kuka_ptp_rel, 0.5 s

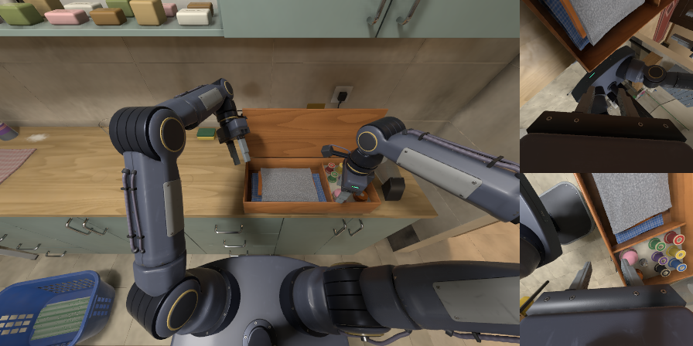R joints 90 15 106 116 -34 77 -44, 332 -254 182, 0 0 -100, 95 -32 0, 54. L joints -22 47 -16 63 22 115 -20, 429 61 220, -69 -30 -65, -30 -70 65, 42. Torso joints 504. Base. Head 0 53. Camera 47 -1 650, 61 0 -80, 0 -100 0

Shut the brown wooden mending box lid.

R: PTP_REL {A1 10.07, A2 6.05, A3 10.91, A4 1.57, A5 -3.35, A6 4.30, A7 5.47}
L: PTP_REL {A1 28.99, A2 4.98, A3 47.61, A4 -3.61, A5 -13.58, A6 -0.30, A7 32.67}
